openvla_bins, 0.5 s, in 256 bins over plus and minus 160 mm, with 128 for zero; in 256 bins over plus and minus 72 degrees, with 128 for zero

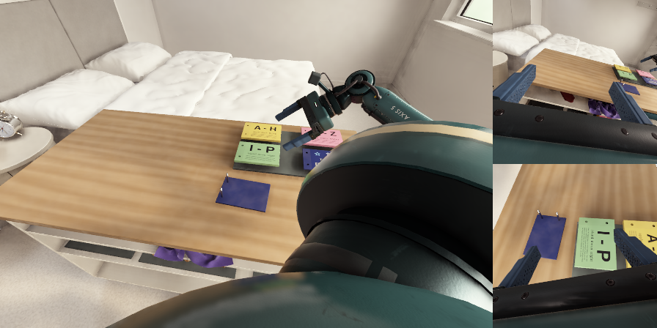R 107 -95 576, -79 42 44, -8 -79 61, 110. L -517 200 67, 8 -64 76, 100 6 -5, 110. Base. Head -45 44. Camera 501, 0 -72 -69

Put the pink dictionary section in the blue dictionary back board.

187 104 202 119 157 118 255 128 128 128 128 128 128 255 128 128 128 128 128
